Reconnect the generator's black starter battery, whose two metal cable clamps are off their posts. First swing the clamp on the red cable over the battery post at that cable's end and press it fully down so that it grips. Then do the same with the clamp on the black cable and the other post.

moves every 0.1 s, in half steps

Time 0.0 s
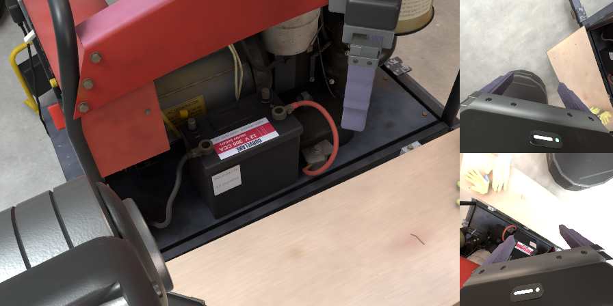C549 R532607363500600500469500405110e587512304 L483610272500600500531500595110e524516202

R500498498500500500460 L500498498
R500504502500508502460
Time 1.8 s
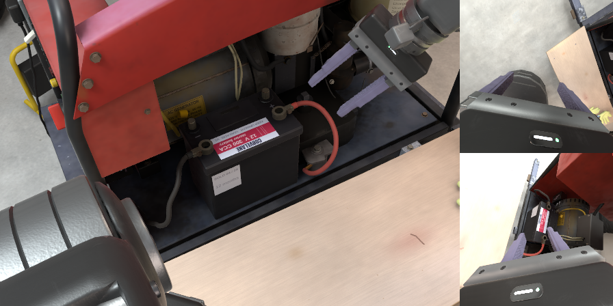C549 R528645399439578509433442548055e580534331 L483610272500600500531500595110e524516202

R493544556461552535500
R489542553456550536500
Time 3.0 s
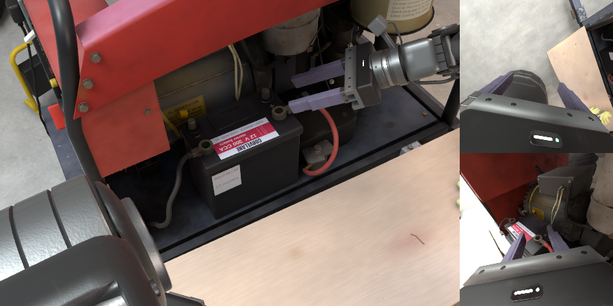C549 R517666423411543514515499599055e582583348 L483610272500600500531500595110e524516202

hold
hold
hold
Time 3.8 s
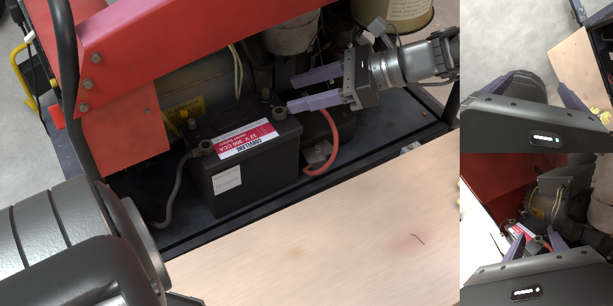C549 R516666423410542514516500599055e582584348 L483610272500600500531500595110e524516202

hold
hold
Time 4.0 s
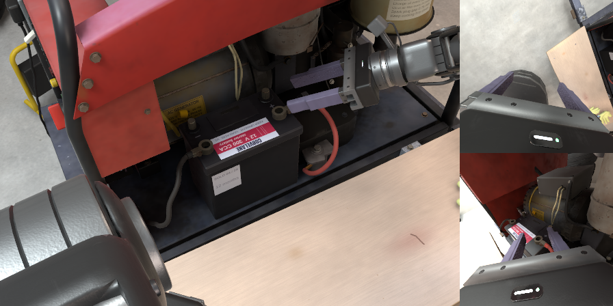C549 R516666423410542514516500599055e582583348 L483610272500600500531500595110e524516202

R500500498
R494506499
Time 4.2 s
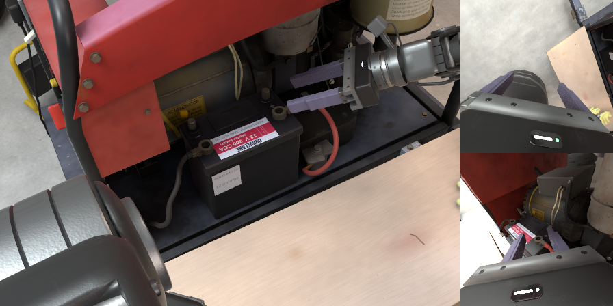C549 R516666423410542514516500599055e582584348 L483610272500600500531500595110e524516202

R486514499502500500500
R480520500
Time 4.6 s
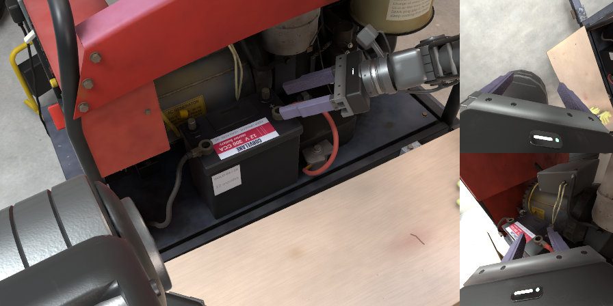C549 R512671424410542514515499599055e580589348 L483610272500600500531500595110e524516202

R486526501
R490522501502500498500
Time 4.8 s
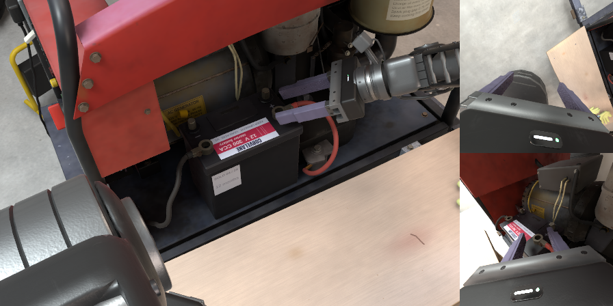C549 R511674424410542515515498599055e580594347 L483610272500600500531500595110e524516202

R494518499502500498500
R498514498502500500500
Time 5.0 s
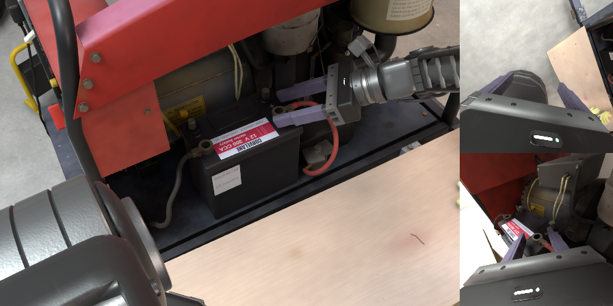C549 R510676424411542515515497599055e579596346 L483610272500600500531500595110e524516202

R500508498
hold
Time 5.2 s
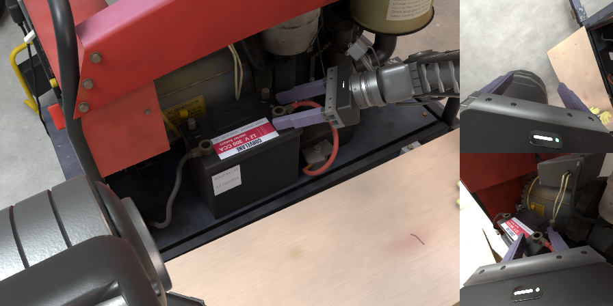C549 R510677424410542515515497599055e579598346 L483610272500600500531500595110e524516202

R502504498
hold
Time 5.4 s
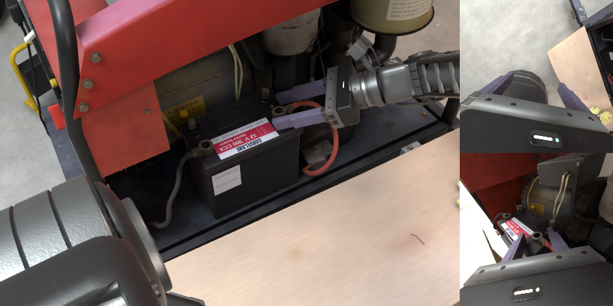C549 R510677424410541515515497599054e579599346 L483610272500600500531500595110e524516202

hold
R502502498498500498492
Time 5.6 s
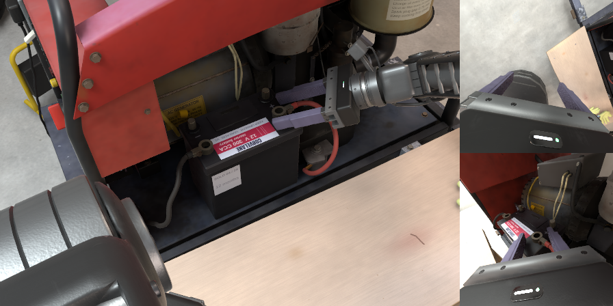C549 R510677424410541515515497599055e579599346 L483610272500600500531500595110e524516202

R502500498494500499460
R502500498496500500460
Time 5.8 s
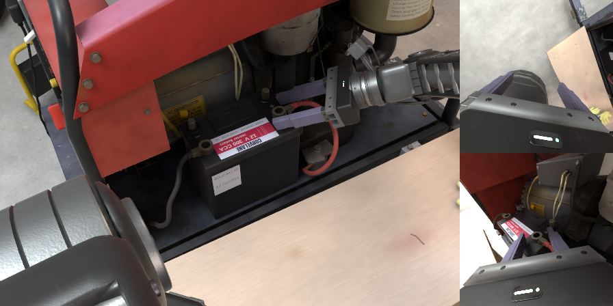C549 R510677424410542514515498599055e579600346 L483610272500600500531500595110e524516202

R502498498498500500460
hold
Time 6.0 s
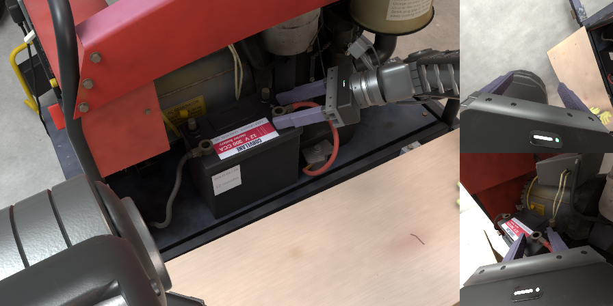C549 R510677424410542514515500599048e579600346 L483610272500600500531500595110e524516202

R500498498500500500460
R500498498500500500461
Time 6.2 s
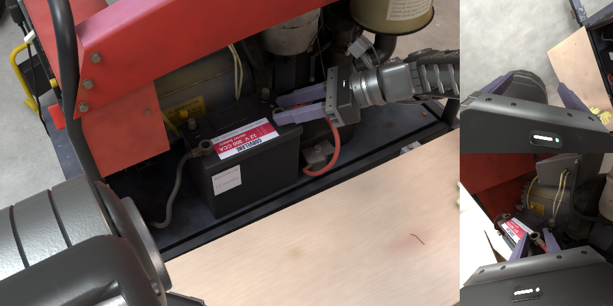C549 R510677424410542514515500599031e579601345 L483610272500600500531500595110e524516202

hold
hold
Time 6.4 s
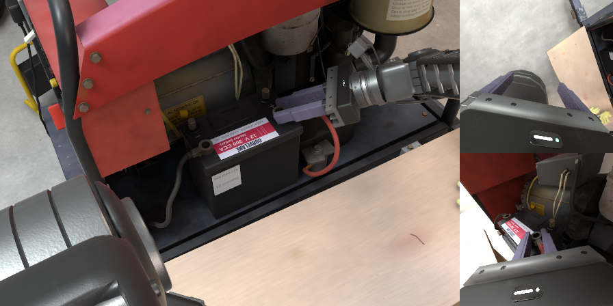C549 R510677424410542513515500599025e579601345 L483610272500600500531500595110e524516202

R502496498500502500500
R504488502502510502500
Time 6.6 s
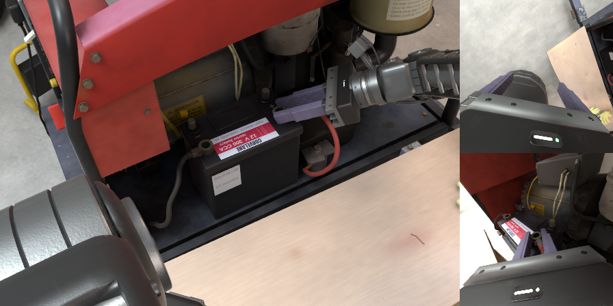C549 R510677424410542514515500599025e579600346 L483610272500600500531500595110e524516202

R505480509502520504500
R509476515502526504500
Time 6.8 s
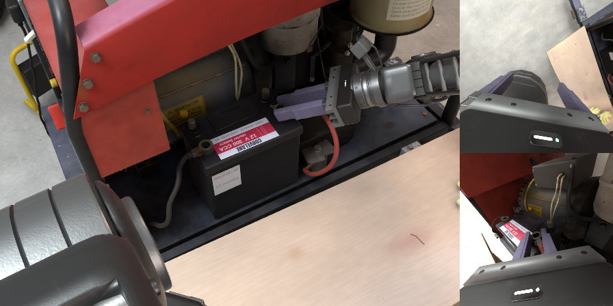C549 R510676425411541518520500598025e580593347 L483610272500600500531500595110e524516202

R510480519502526504500
R512486521501526506500
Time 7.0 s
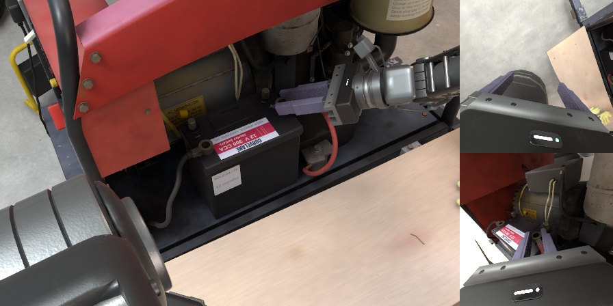C549 R512674427413539530532500595025e582587348 L483610272500600500531500595110e524516202

R514492521501526506500
R510494517502520504500
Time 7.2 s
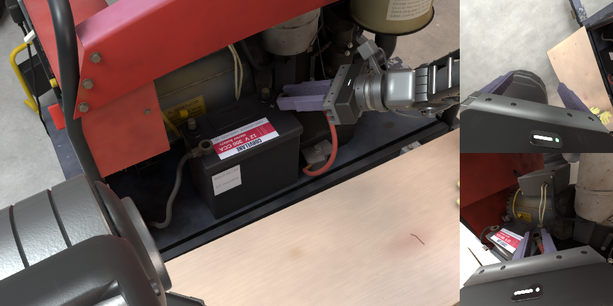C549 R513673429415537536539500592025e583585348 L483610272500600500531500595110e524516202

R507496509502512502500
R506496505
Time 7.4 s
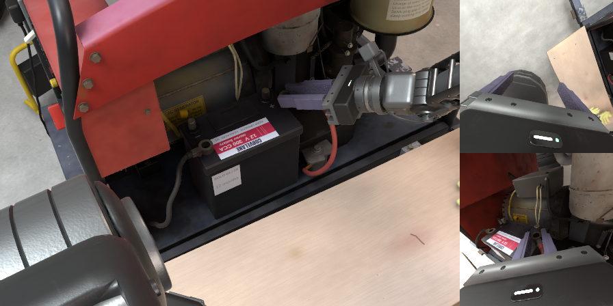C549 R514673431417536542545500589025e584585348 L483610272500600500531500595110e524516202

R502494502500504500500
R500496500
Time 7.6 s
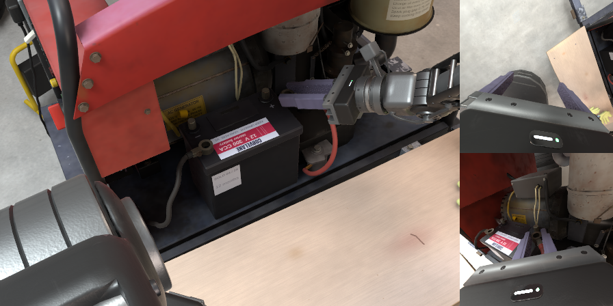C549 R514673432417536543546500589025e584584348 L483610272500600500531500595110e524516202

hold
hold
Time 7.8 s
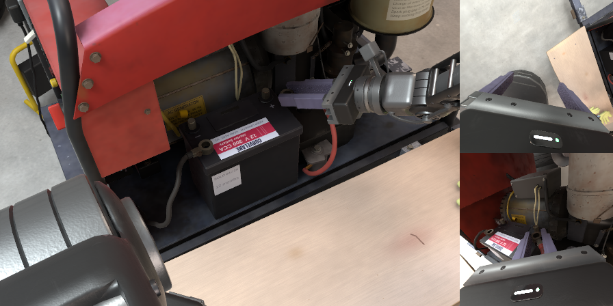C549 R514673432418536544547500588025e584584348 L483610272500600500531500595110e524516202

hold
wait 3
R492488503503500508500
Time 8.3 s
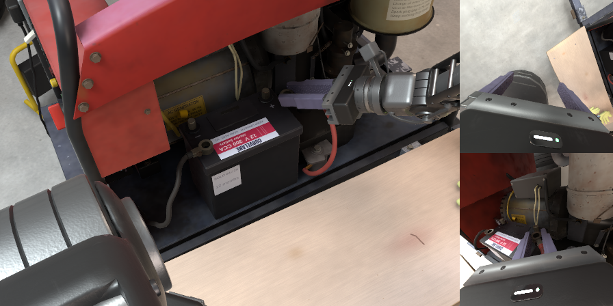C549 R514673432418536544547500588025e584584348 L483610272500600500531500595110e524516202

R481480508507500515500
R477480512508502517500
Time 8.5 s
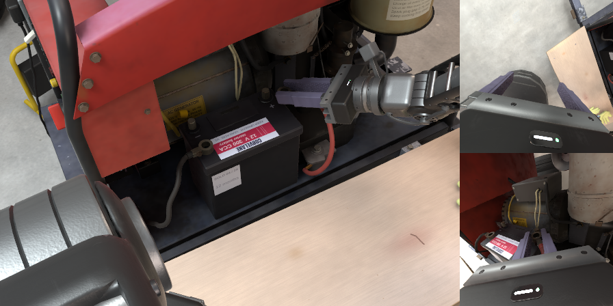C549 R512671432416531544546500589025e584587348 L483610272500600500531500595110e524516202

R477484512508502517500
R481490510507500515500
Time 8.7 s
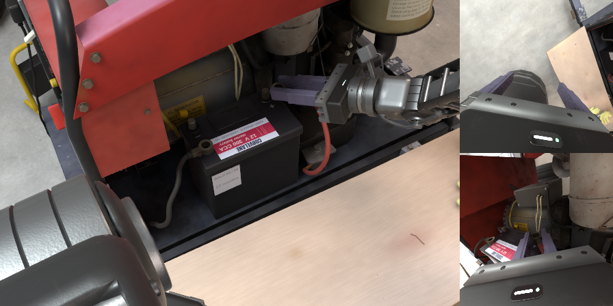C549 R509670434414524545547500588025e584591348 L483610272500600500531500595110e524516202

R483496508505500511500
R483502506
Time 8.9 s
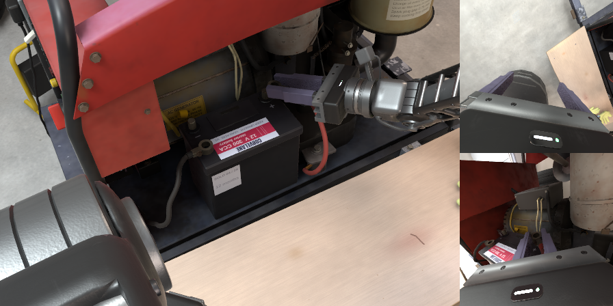C549 R508670435413520545546501589025e583596347 L483610272500600500531500595110e524516202

R486506505502502502500
R492508503
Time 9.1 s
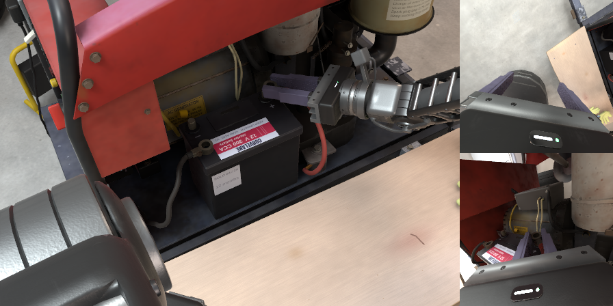C549 R506671436413519545546500589025e581599346 L483610272500600500531500595110e524516202

R496508502
R496506502
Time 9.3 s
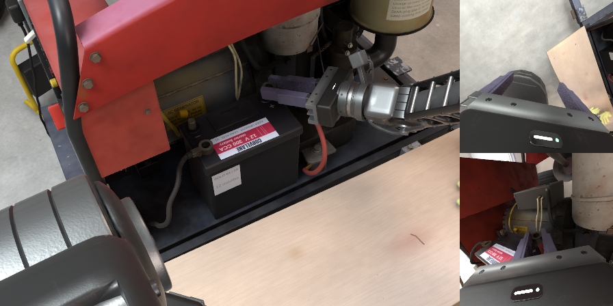C549 R505672436413519546546500589025e581600346 L483610272500600500531500595110e524516202

R494506501
R492506501
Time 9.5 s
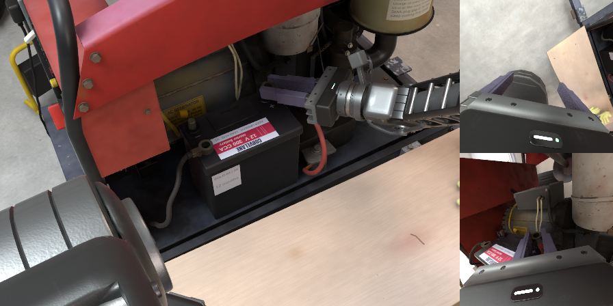C549 R505672436413518546546500589025e580602345 L483610272500600500531500595110e524516202

R492508501498502496500
R496508500497502492500
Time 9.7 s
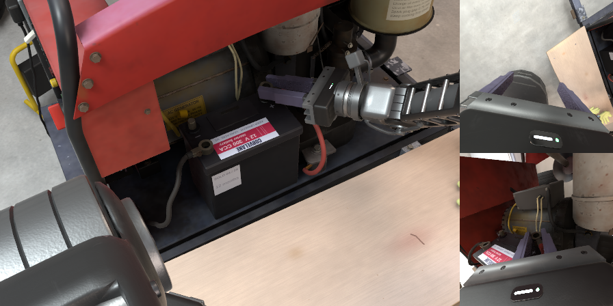C549 R504672437413519546547500588025e580602345 L483610272500600500531500595110e524516202

R498506500495500489500
R498506498493500487500
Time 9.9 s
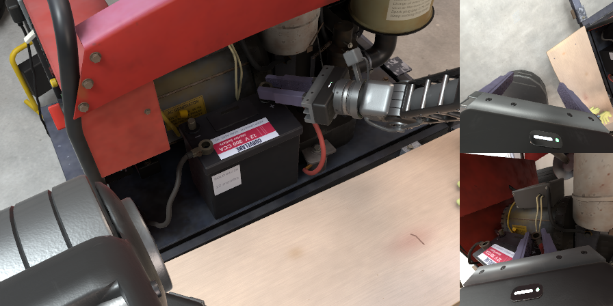C549 R504673437414523545547500588025e579600346 L483610272500600500531500595110e524516202

R500506498491500485500
R500508496491500485500
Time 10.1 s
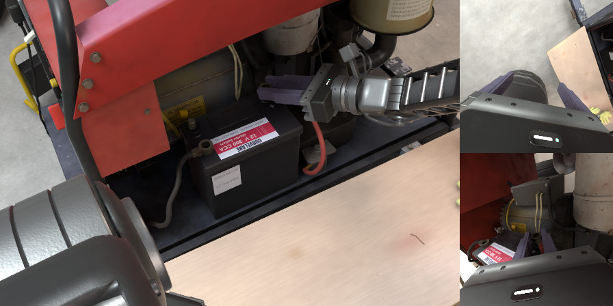C549 R504673437415529544547500588025e579596346 L483610272500600500531500595110e524516202

R502504496493500487500 L502498498
R502504496498502496500
